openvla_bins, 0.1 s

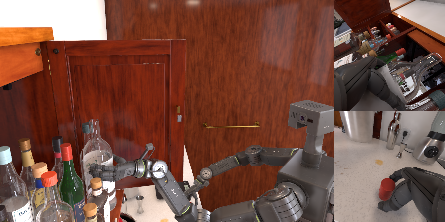R 127 532 1446, -1 99 -15, -100 0 3, 54, tips 13 6 104, 20 72 106, 5 72 105, -8 34 56, -18 33 50. L -220 161 854, -93 -36 10, 22 -30 93, 81, tips 12 15 101, 16 -86 105, 2 -86 106, -12 -85 103, -24 -88 85. Camera 1888, 0 -95 -31

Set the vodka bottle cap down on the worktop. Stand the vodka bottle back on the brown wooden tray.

128 128 128 128 128 128 170 128 128 128 128 128 128 128 128 128 128 128 128 128 128 128 128 130 129 128 128 128 234 128 128 128 128 128 128 128 128 128 128 128 128 128 128 128
